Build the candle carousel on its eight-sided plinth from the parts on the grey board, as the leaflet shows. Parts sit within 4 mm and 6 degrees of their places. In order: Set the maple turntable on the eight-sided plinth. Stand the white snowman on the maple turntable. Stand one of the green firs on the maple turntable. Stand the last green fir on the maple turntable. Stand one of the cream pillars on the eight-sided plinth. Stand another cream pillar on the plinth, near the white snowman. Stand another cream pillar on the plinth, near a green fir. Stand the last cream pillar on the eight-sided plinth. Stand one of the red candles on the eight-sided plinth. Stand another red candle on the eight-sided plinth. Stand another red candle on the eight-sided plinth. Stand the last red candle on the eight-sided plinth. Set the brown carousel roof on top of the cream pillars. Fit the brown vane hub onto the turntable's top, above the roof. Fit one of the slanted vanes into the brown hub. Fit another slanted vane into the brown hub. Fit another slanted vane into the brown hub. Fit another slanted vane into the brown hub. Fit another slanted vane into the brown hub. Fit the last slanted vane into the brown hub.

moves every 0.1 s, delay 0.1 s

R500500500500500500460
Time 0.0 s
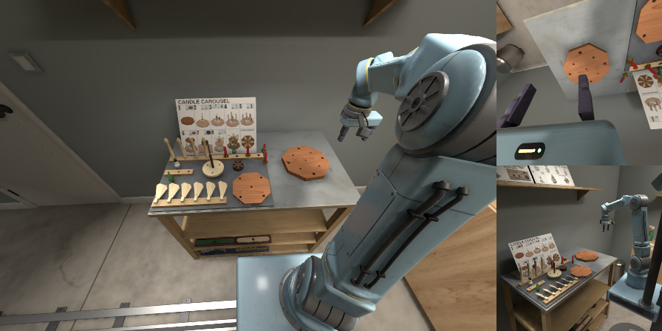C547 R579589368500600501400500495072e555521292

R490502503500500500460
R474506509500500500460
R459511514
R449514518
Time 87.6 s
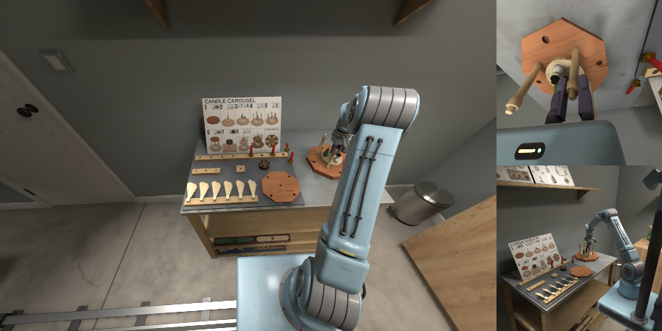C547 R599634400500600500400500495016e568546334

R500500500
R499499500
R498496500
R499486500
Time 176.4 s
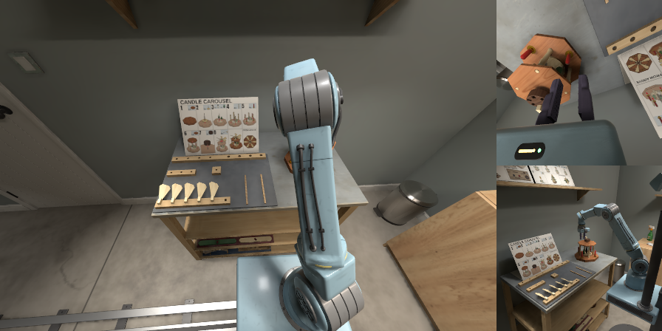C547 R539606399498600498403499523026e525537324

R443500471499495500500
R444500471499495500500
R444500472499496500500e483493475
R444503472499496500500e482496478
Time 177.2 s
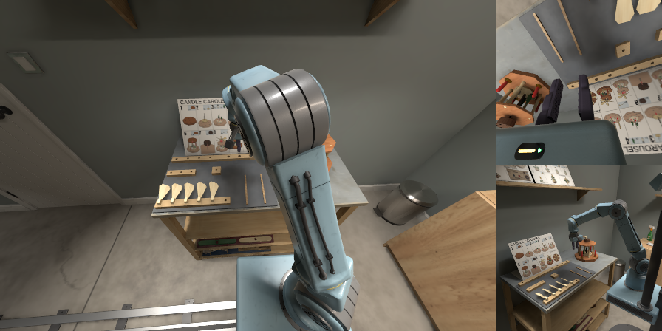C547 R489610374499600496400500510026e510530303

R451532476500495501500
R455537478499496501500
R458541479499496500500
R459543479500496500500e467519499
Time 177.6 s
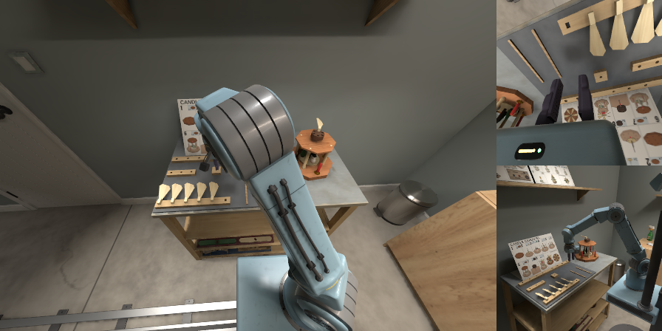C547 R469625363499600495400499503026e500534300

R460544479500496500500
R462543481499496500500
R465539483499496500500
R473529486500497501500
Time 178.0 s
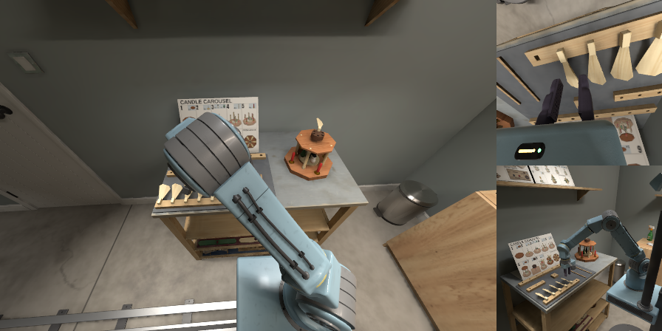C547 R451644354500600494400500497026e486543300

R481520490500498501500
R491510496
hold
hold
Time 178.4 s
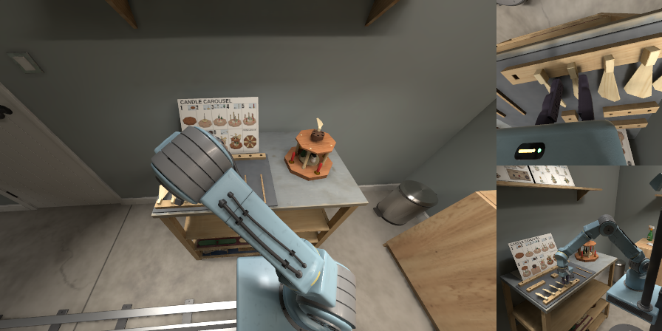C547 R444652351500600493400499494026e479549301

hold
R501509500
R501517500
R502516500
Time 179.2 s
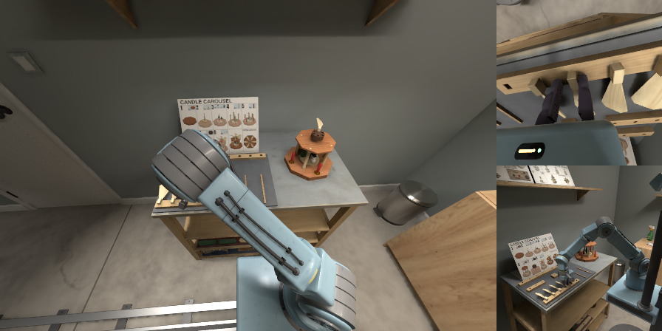C547 R445658351499600494400499494026e477552303

R500500500500500500474
hold
hold
hold
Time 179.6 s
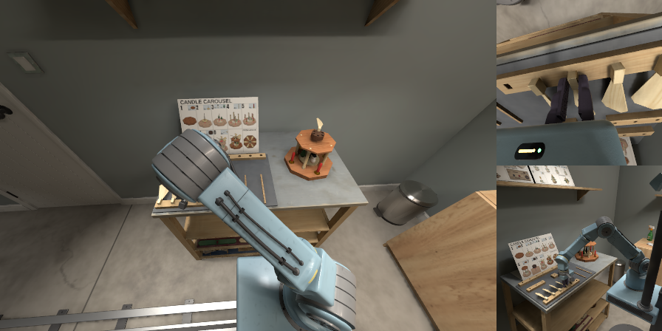C547 R445658351499600494400499494011e477552303

hold
hold
hold
hold
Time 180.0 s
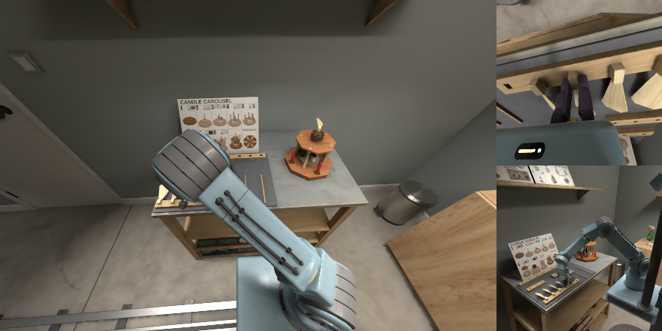C547 R445658351499600494400499494011e477552303

R500490500
R500479500
R500475500
R502476501
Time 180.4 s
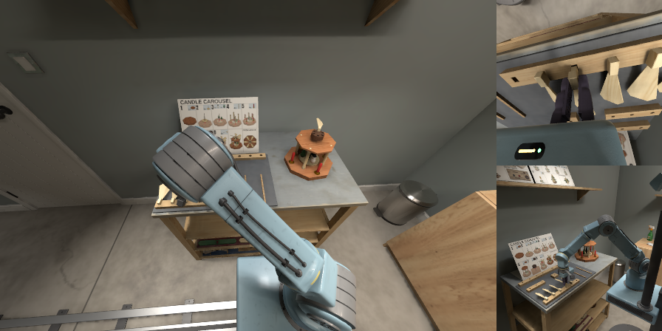C547 R445652351499600494400499494010e479550302

R514472507500505500500
R528468513500510500500e519483495
R538463517500513500500
R542459519500514500500
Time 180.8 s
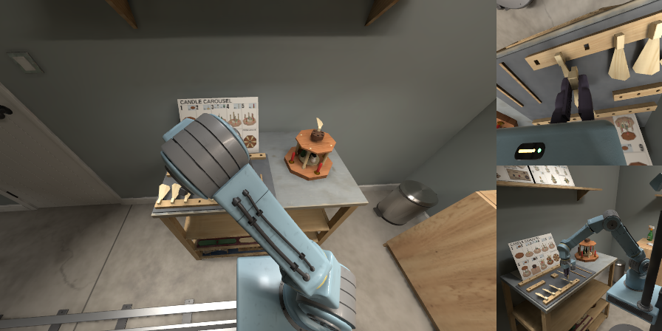C547 R454639355499600494400499504010e486543299

R544457520500515500500
R543458520500515499500
R545460521500516499500
R547464522501516500500
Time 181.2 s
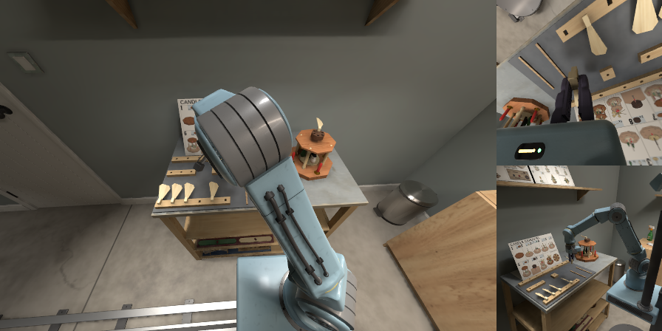C547 R473620363497600495404499527010e499534298

R551469524501516500500
R554475525500516499500
R555482526500516499500e513498512
R557488526501515500500e511501515
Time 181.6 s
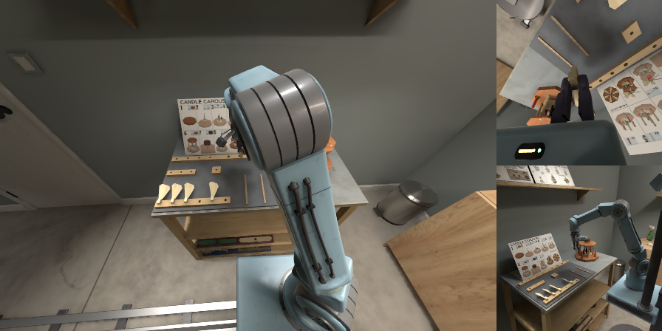C547 R496607374497600496413499550010e510530300

R557494526501515500500
R558498528500515499500
R558500527500515499500
R559500527501515500500
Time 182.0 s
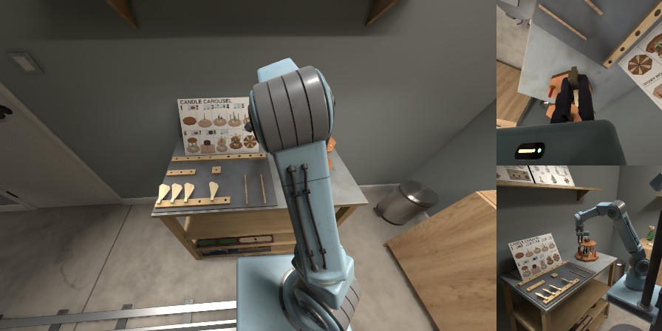C547 R522605386497600497427499568010e514531308

R558500527501515500500
R558500527501515499500
R558500527501515499500
R559500527501515499500e520520536
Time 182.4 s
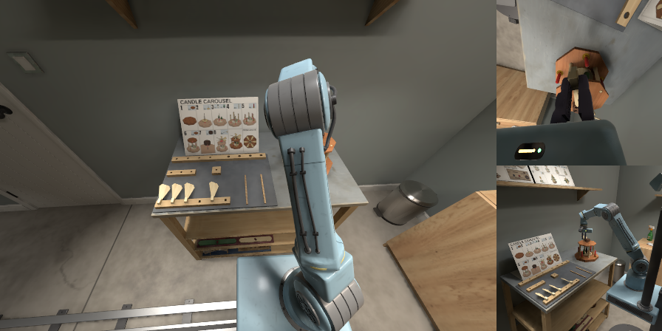C547 R548605399497600499445499583010e521536322

R559500527500515499500e524523537
R558500527500515499500e530525536
R556501526501515500500e534527533
R551502524501514500500
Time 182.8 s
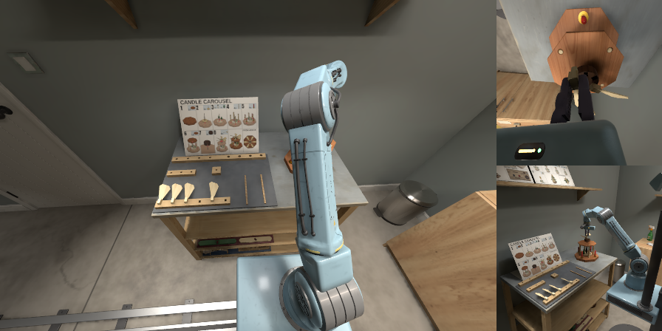C547 R573605411498600499465500594010e532546338

R535508516501511499500
R519513509501507499500
R507509504501504500500
hold
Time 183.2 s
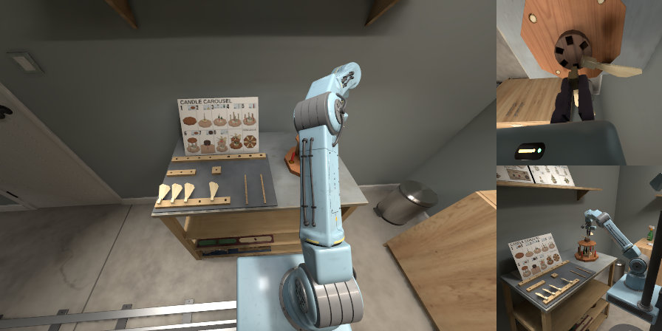C547 R587609417498600501480499598010e543556348

hold
hold
R500501500
R500503500499500500500
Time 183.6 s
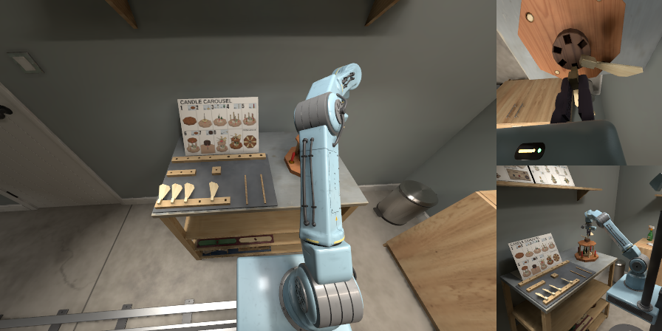C547 R587609417498600501480498598010e544556348

R500505501498500501500
R500505501
R500504500
R500504499
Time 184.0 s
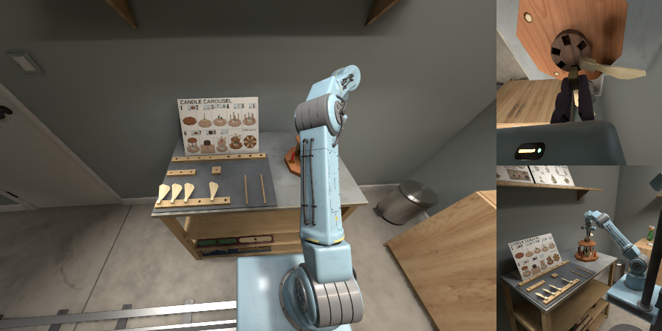C547 R587611417497600499480500598010e544557349

R500505500
R500505500
R499505500
R499505500
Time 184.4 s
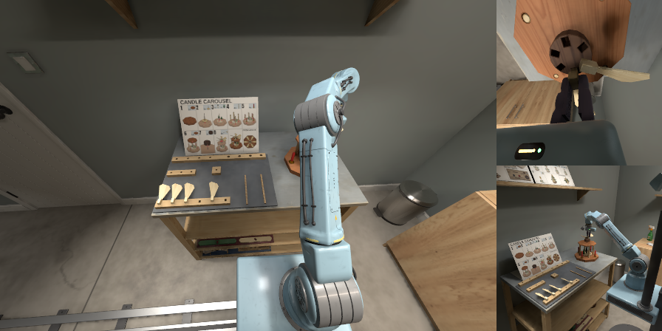C547 R587613417497600499480500598010e544558349

R499505500499498500500
R500505501500497500500
R500505501500498500500
R500504500500499500500
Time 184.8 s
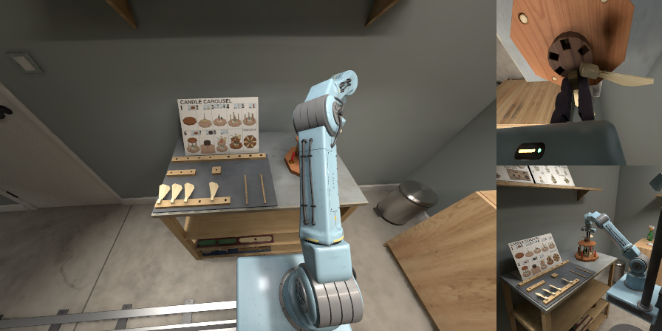C547 R587615417497600499478500597010e544558350

R500502500500499500500
hold
hold
R499501500500500500510
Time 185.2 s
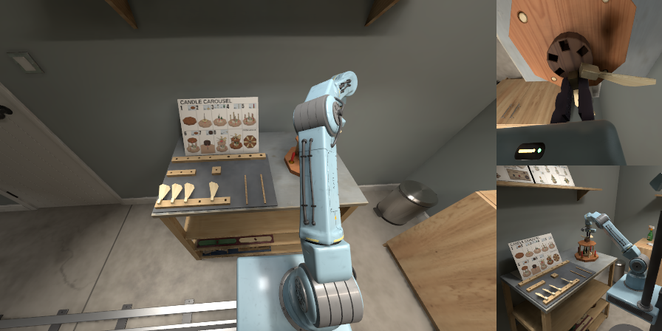C547 R587615417497600499476500597010e544558350

R500500500500500500504
hold
R500497501
R499490501
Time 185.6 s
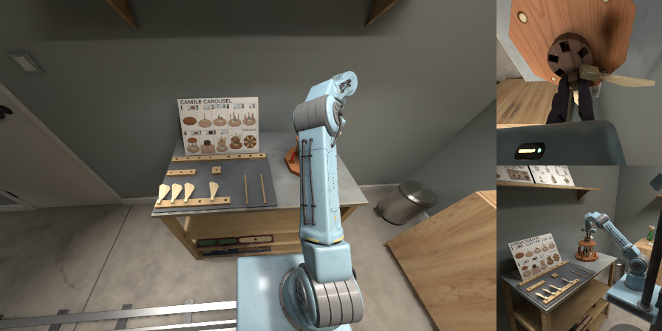C547 R587615417497600499476500597015e544558350

R499483500
R500479500
R497481499500500500511
R481493492500496500500
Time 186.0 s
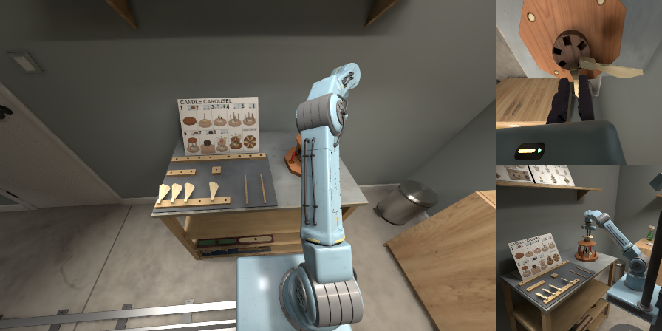C547 R587608417497600499476500597015e545557349

R462506485500491500500
R448513480500488500500e459479478
R443515477500487500500e459480474
R441515476500486501500e463481472
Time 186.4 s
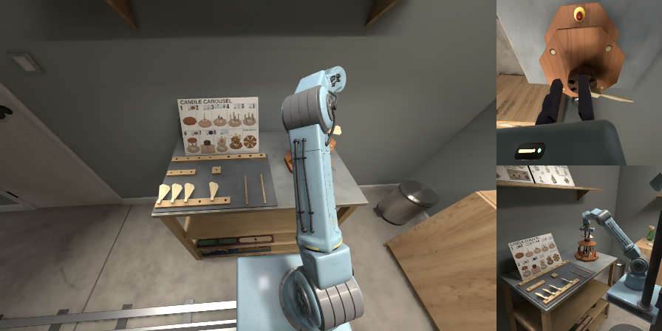C547 R569611410497600499463500593026e534550342

R441515476499486501500
R441516477499486500500
R441516476500486500500
R441515476500486500500
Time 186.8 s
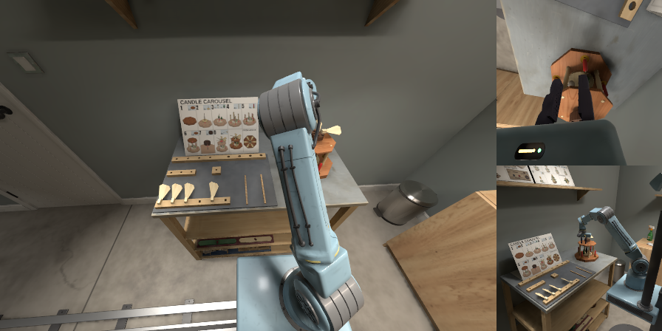C547 R543618400497600498444500583026e519543329

R441515477499486500500
R442515478499486500500
R441516477500486501500e476498480
R441515476500486501500
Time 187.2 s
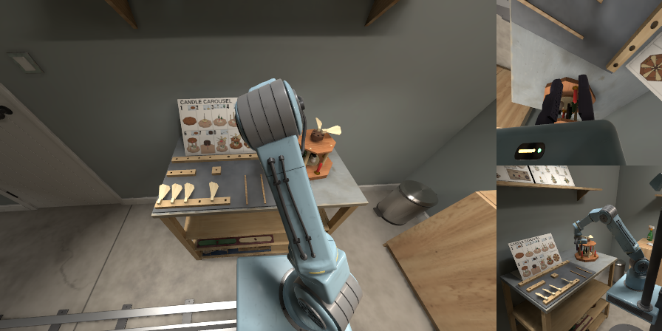C547 R517625389497600497428500569026e509539319

R441516476499486500500
R441516476499486500500
R441516477500487501500
R440515477500486501500
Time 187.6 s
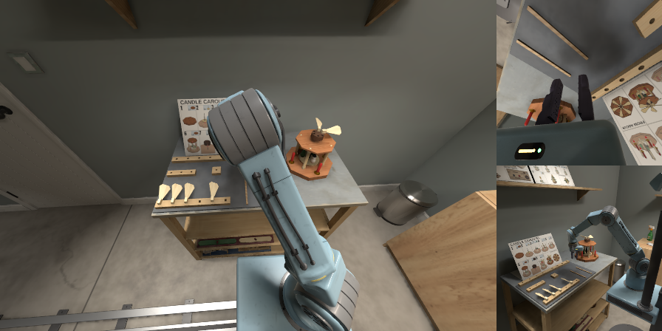C547 R494631380497600496416500554026e499540311

R441515477500486500500
R442516477500486500500e474513488
R442516477499486500500e473515488
R441516477499486501500e474516490
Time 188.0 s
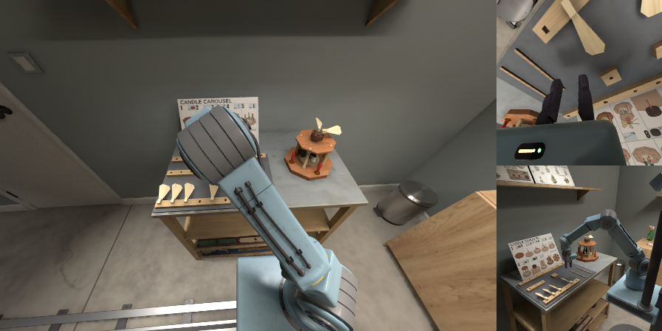C547 R465638368498600495406500533026e489543305

R442515477500487501500
R442515477500486500500
R441516477500486500500
R443516478500487501500
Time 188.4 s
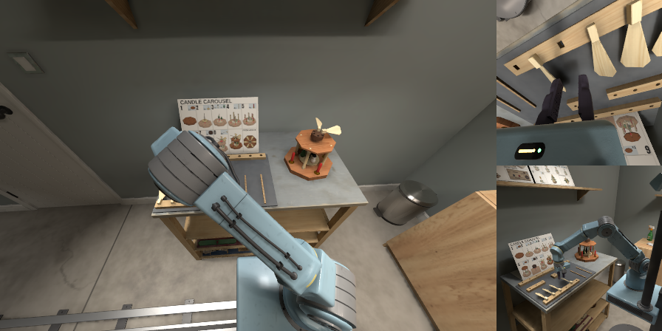C547 R438645358499600494401500512026e477551301

R449513479500488501500
R460510484500491500500
R473508489500494500500
R487504495500497501500
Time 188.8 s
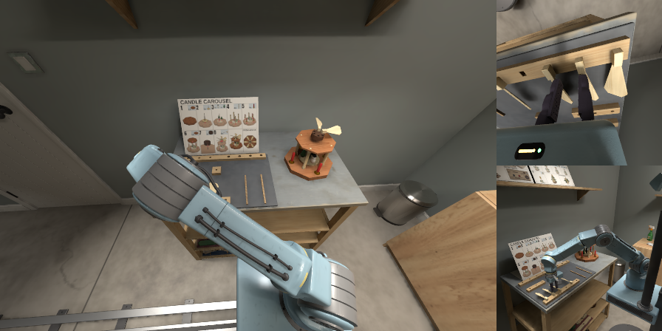C547 R418651349500600494400500496026e467561299

hold
hold
hold
R500509500499500500500
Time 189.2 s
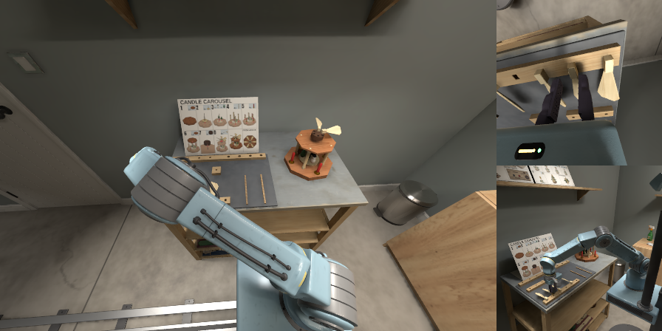C547 R416651349499600494400499494026e466563299

R501518500
R502517500
R502510500
R501505500
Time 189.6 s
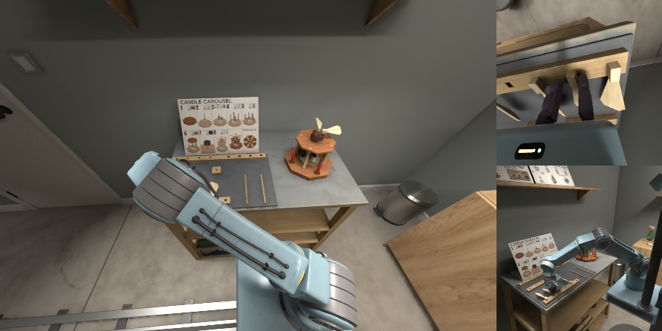C547 R417657349499600493400499494026e465565300

hold
hold
R500500500500500500474
R501500500
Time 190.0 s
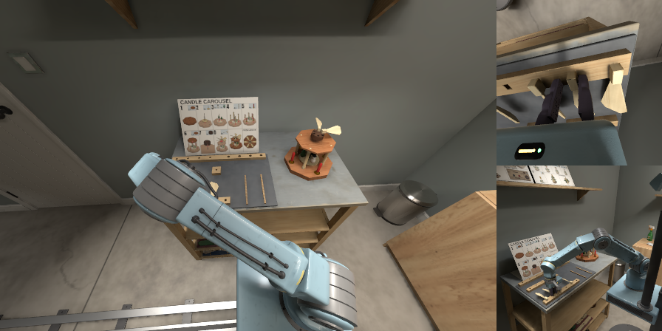C547 R417658349499600493400499494026e465566300

hold
hold
hold
hold
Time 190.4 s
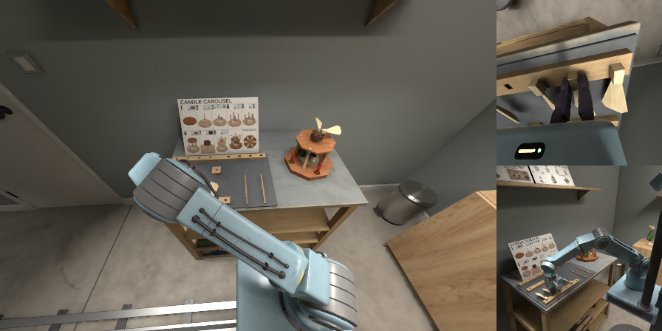C547 R417658349499600493400499494011e465566300

hold
hold
R499490500e500497496
R499480500
